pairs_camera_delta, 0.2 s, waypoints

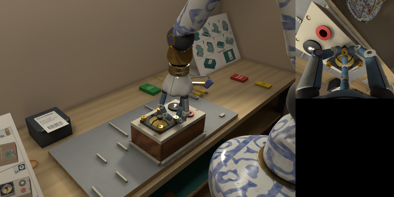R 89 56 811, 1 87 49, -53 42 -74, 22, tips 0 -19 146, 17 10 146, -17 10 147. Base. Camera 584, 0 -87 -49

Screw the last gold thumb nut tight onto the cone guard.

position x=+0 y=+0 z=+0 rotation rx=+0.0 ry=-22.7 rz=-12.7 grip=-1 thumb thumb_x=+0 thumb_y=+0 thumb_z=+0 index index_x=-1 index_y=+0 index_z=+0 middle middle_x=+0 middle_y=+0 middle_z=+0 | base forward=+0 left=+0 turn_left=+0.0
